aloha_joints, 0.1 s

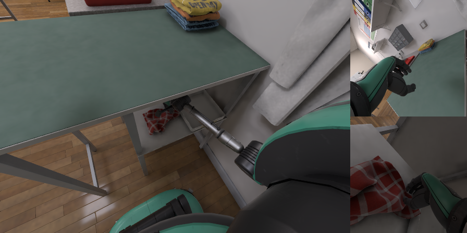R joints 21 25 -19 83 8 -49 16, 562 -284 557, 2 -16 -99, 100 5 1, 15, tips 15 33 124, 21 62 125, 4 64 125, -12 62 122, -28 64 109. L joints 50 47 2 129 85 -77 0, 468 150 1092, 34 -41 -85, -54 65 -53, 35, tips 15 -22 124, 21 -72 126, 4 -72 126, -13 -73 122, -28 -74 109. Torso joints 166. Base. Head -28 45. Camera 166 -38 1195, 45 -33 -83, -46 -88 11
[0.867, 0.815, 0.036, 2.254, 1.488, -1.340, 0.008, 0.37, 0.015, -0.022, 0.124, 0.021, -0.072, 0.126, 0.004, -0.072, 0.126, -0.013, -0.073, 0.122, -0.028, -0.074, 0.109, 0.363, 0.442, -0.328, 1.455, 0.131, -0.855, 0.279, 0.16, 0.015, 0.033, 0.124, 0.021, 0.062, 0.125, 0.004, 0.064, 0.125, -0.012, 0.062, 0.122, -0.028, 0.064, 0.109, 0.166, 0.000, 0.000, 0.000, -0.490, 0.785]

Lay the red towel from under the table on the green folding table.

[0.867, 0.815, 0.036, 2.254, 1.488, -1.340, 0.008, 0.37, 0.015, -0.021, 0.124, 0.021, -0.072, 0.126, 0.004, -0.072, 0.126, -0.013, -0.072, 0.121, -0.028, -0.074, 0.109, 0.356, 0.443, -0.327, 1.462, 0.130, -0.855, 0.281, 0.10, 0.015, 0.035, 0.125, 0.021, 0.058, 0.125, 0.004, 0.060, 0.125, -0.012, 0.059, 0.122, -0.028, 0.061, 0.109, 0.166, 0.000, 0.000, 0.000, -0.490, 0.784]
